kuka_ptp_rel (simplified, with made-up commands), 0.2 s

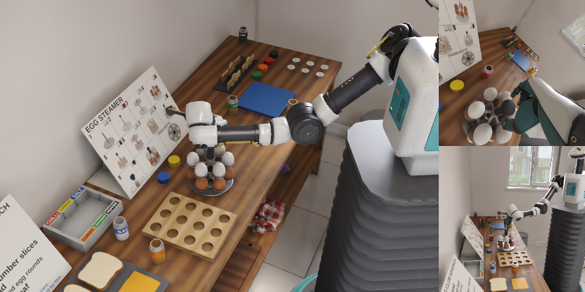R joints 41 -3 51 -38 -107 110, 528 -305 193, 0 -1 -100, -40 -92 1, 34, tips 15 13 124, 15 80 126, 7 44 73, -10 39 63, -22 39 58. Torso joints 445. Base. Camera 541 918 1268, -3 -74 -67, -100 5 -1

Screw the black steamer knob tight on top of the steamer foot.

PTP_REL {A1 -1.87, A2 -0.43, A3 7.75, A4 -2.52, A5 -1.46, A6 -8.44}
GRIP(32.9)
